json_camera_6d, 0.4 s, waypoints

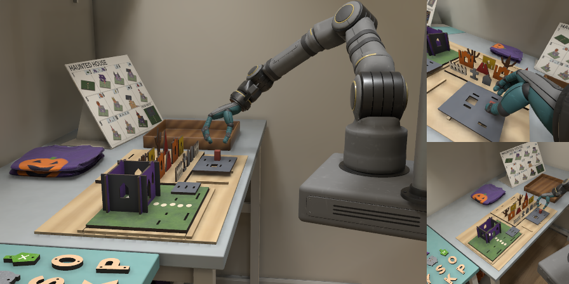R 12 -8 1463, -8 96 -27, -98 -4 17, 30, tips 13 18 105, 18 61 105, 3 61 105. Base. Camera 415, -1 -97 -23
{"arm": {"position": [0.012, -0.008, 1.463], "rotation": [-0.155, -0.284, -0.946, -0.984, -0.038, 0.173], "gripper": 0.030, "thumb": [0.013, 0.018, 0.105], "index": [0.018, 0.061, 0.105], "middle": [0.003, 0.061, 0.105]}, "base": [0.000, 0.000, 0.000]}

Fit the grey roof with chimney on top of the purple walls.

{"arm": {"position": [0.012, 0.004, 1.467], "rotation": [-0.155, -0.280, -0.947, -0.984, -0.038, 0.172], "gripper": 0.030, "thumb": [0.013, 0.018, 0.105], "index": [0.018, 0.061, 0.105], "middle": [0.004, 0.061, 0.105]}, "base": [0.000, 0.000, 0.000]}
